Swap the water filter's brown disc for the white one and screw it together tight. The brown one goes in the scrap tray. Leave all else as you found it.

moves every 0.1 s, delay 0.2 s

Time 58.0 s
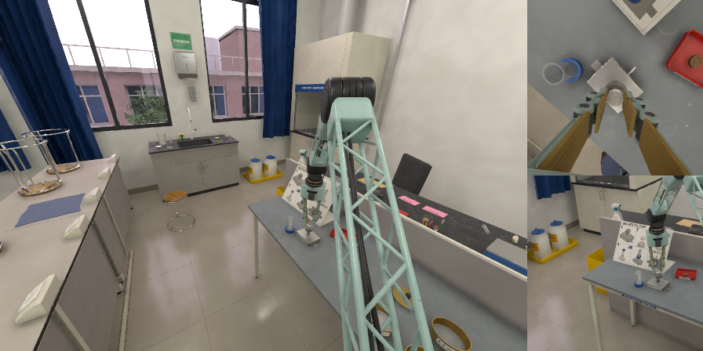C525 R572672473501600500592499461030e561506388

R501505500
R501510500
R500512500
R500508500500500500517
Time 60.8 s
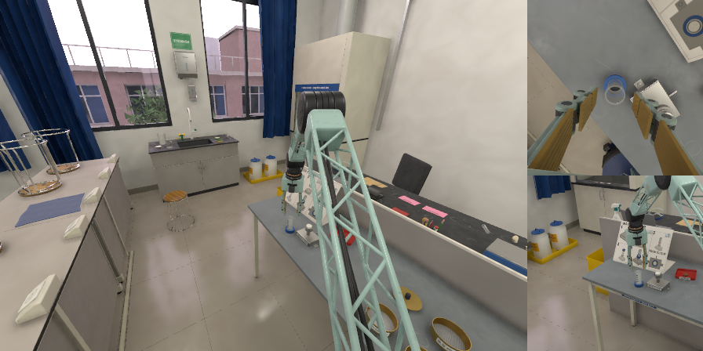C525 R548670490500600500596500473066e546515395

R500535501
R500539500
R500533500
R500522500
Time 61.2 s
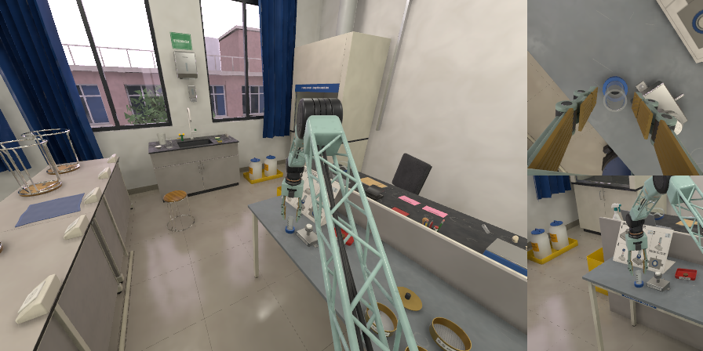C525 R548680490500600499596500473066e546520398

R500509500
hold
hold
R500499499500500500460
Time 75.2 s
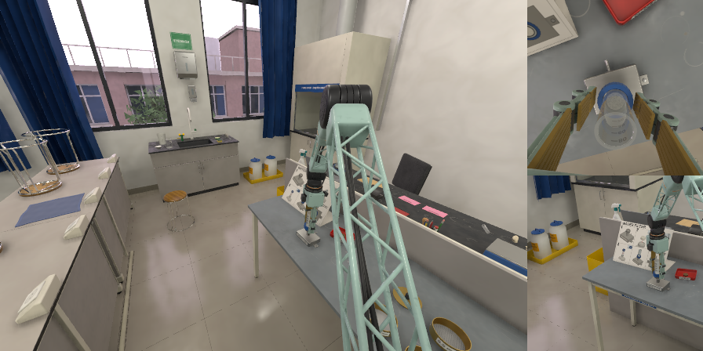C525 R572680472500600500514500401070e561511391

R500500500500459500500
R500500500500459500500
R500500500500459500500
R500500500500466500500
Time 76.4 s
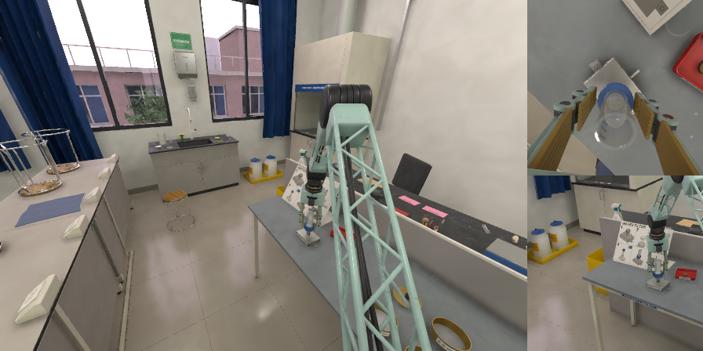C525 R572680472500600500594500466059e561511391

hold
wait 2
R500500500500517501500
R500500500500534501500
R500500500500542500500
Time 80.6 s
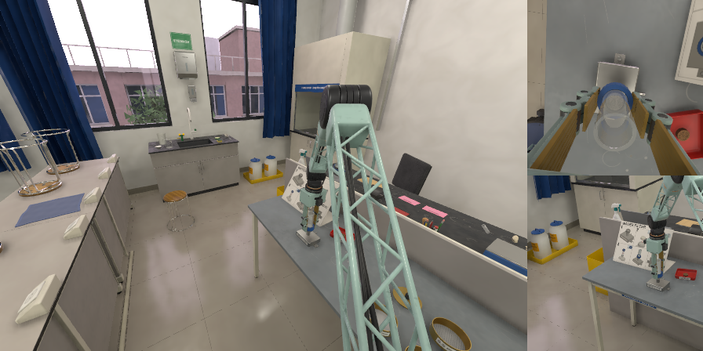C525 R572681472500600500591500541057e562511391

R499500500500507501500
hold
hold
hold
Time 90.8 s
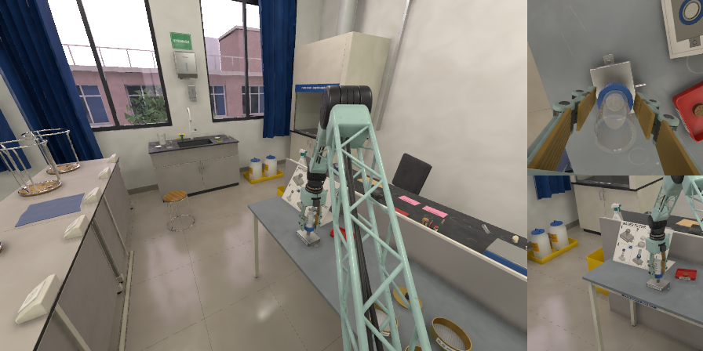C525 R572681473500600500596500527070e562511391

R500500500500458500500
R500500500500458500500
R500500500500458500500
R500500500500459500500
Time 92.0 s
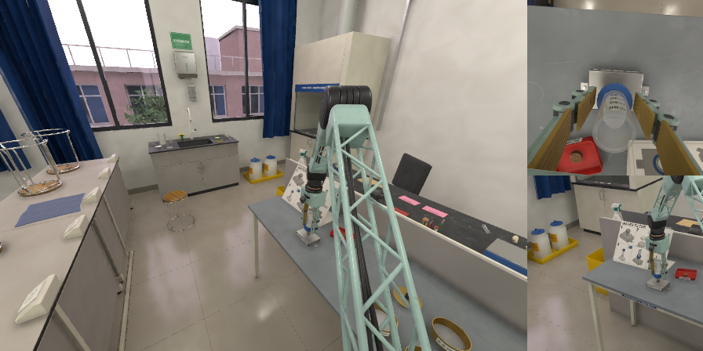C525 R572681473500600500447500585070e562511391

R500500500500476500500
R500500500500491500500
hold
R500500500500501500472
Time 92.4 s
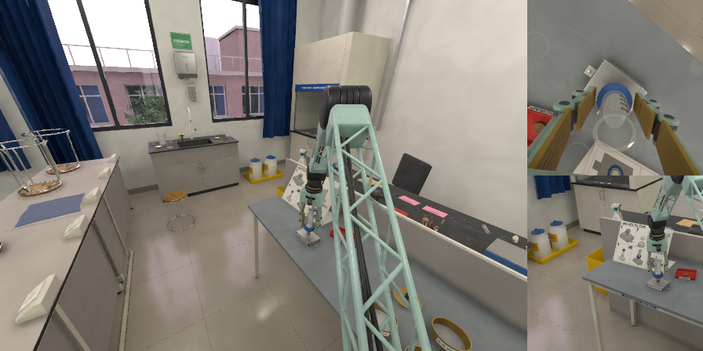C525 R572681473500600500415500553070e562511392

hold
hold
hold
hold
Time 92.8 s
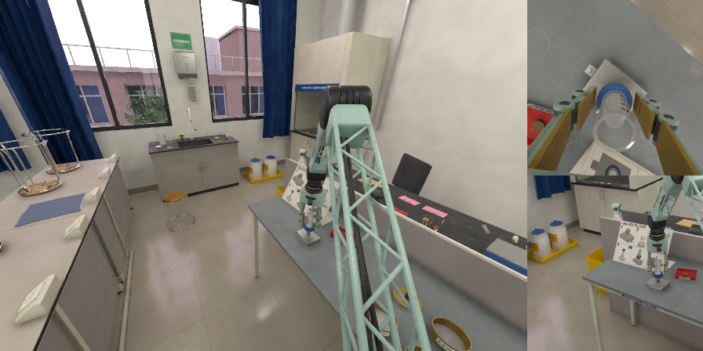C525 R572681473500600500415500553066e562511391

hold
R500500501500503500500
R500500501500517500500
R500500501500532500500
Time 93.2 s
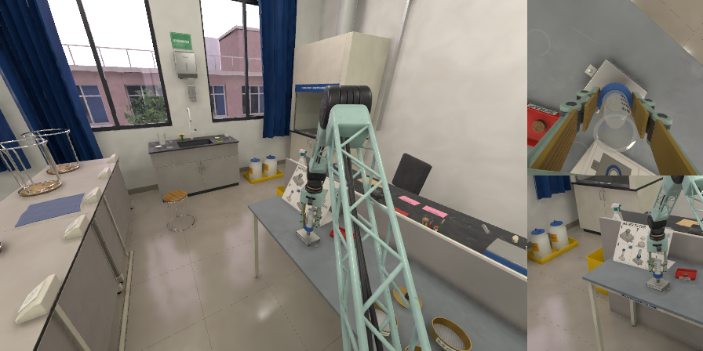C525 R572681472500600500416500554057e562511392

R500500501500541500500
R500500501500542500500
R500500500500542500500
R500500500500542500500
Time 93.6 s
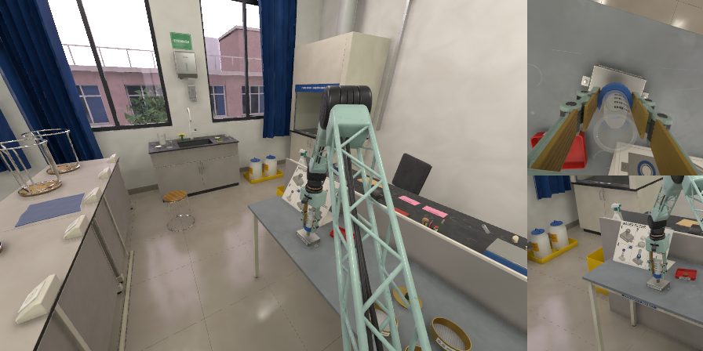C525 R572681472500600500455500589057e562511392

R500500500500542500500
R500500500500542500500
R500500500500542500500
R500500500500542500500
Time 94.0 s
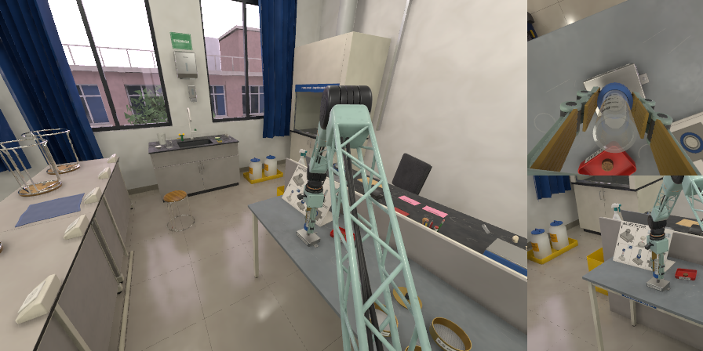C525 R572681472500600500508500600057e562511391

R500500500500542500500
R500500500500543500500
R500500500500544500500
R500500500500544500500
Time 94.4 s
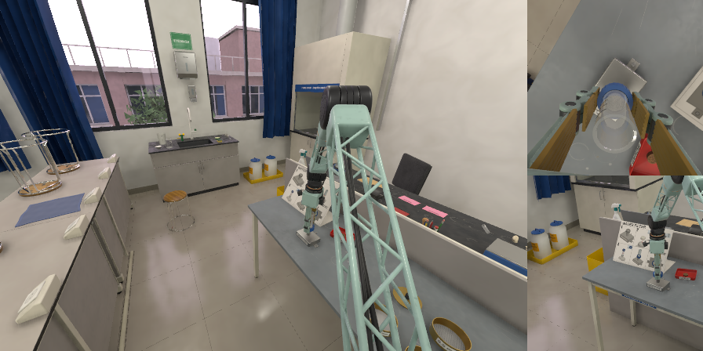C525 R572681473500600500568500573058e562511391

R500500500500545500500
R499500500500544500500
R499500500500530500500
R500500500500514500500
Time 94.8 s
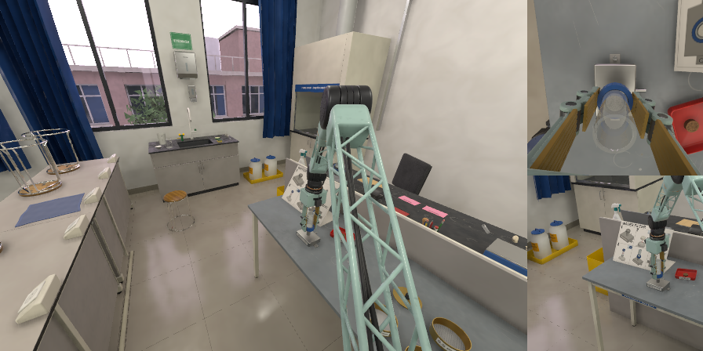C525 R573681473500600500596500527058e562511391

hold
hold
R500500499500502500519
hold
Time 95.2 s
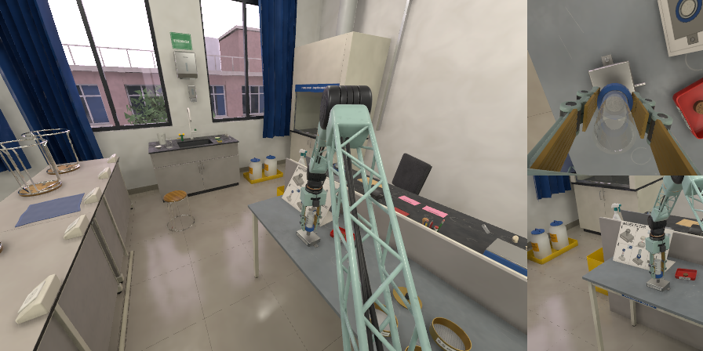C525 R572681473500600500600500510057e562511391

hold
hold
hold
hold
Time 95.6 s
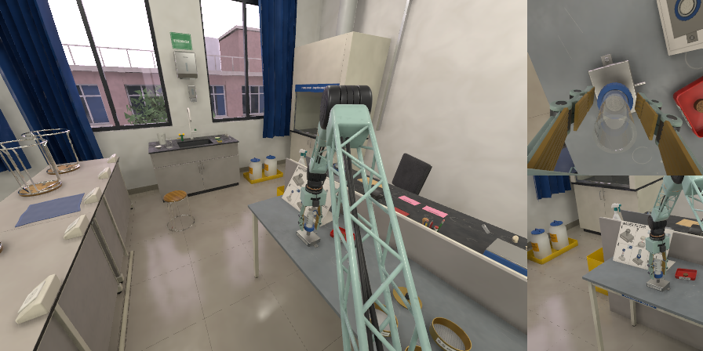C525 R573681472500600500600500508077e562511391

R500497500500500500534
R500490500
R500479500
R500465500
R500455500
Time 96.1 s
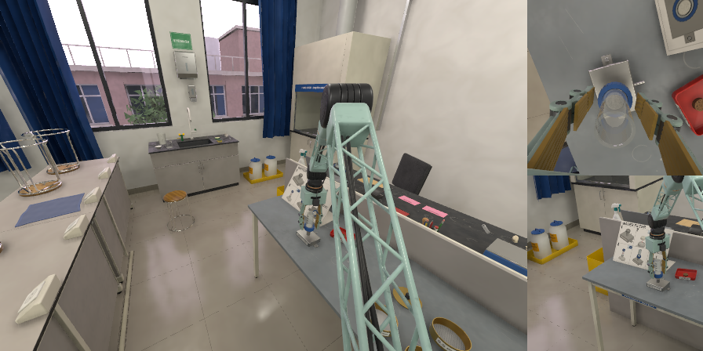C525 R573677472500600501600500508088e561509389

R500449500
R500449500
R500448501
R500450500
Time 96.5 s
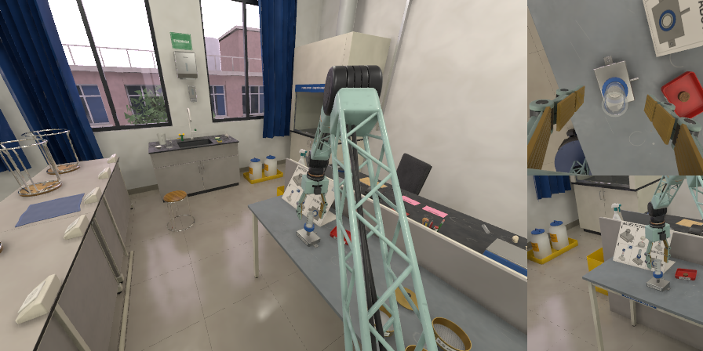C525 R572660472500600501600500508110e561500383

R500458500
R500468500
R500478501
R500487500
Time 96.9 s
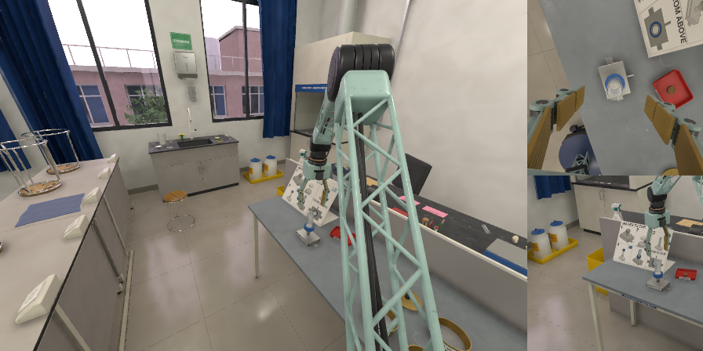C525 R572639472500600501600500508110e559490373

hold
hold
hold
hold
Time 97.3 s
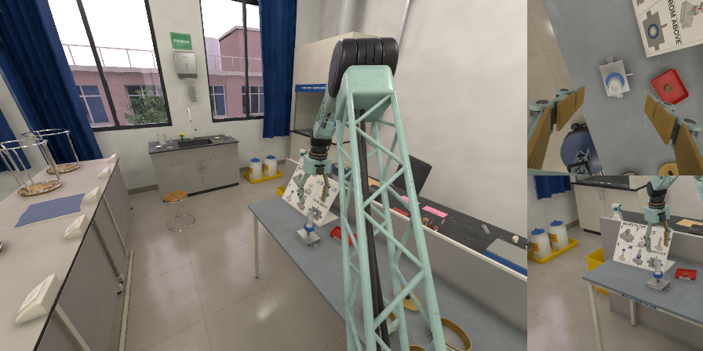C525 R572635472500600501600500508110e559489372

hold
hold
hold
hold
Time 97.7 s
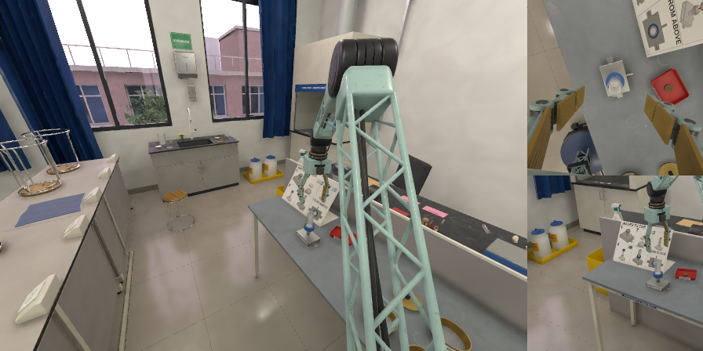C525 R572635472500600500600500508110e559489372

hold
hold
hold
hold
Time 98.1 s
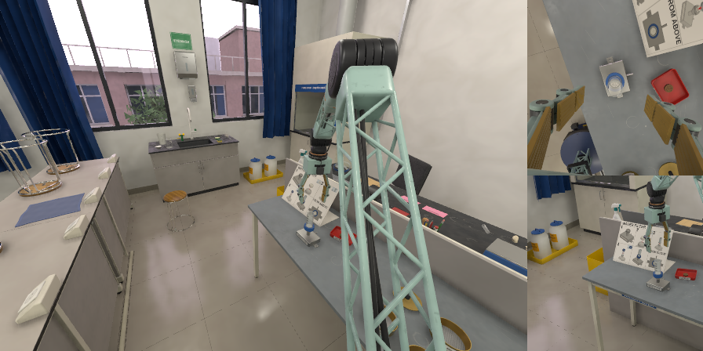C525 R572635472500600500600500508110e559489372

done
